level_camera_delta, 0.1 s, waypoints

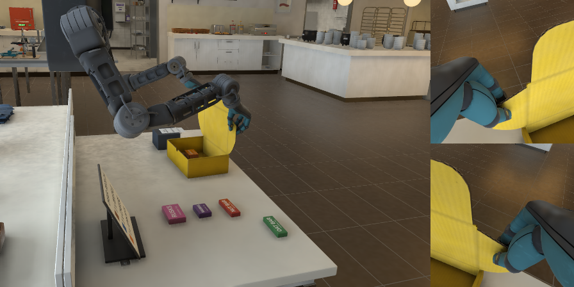R 88 435 1495, -24 92 31, 90 9 43, 0, tips 15 38 124, 22 52 126, 4 52 124, -12 51 122. L -46 428 1789, 8 92 -38, -92 -8 -39, 0, tips 15 -39 124, 21 -53 125, 4 -53 126, -13 -52 121. Base. Camera 636, 1 32 95, 100 -4 0

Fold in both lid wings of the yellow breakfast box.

R500500500500500500500t502515494i498489495m500497499r500498499 L499500501t502484494i499507497m500504498r501502499 B500500500
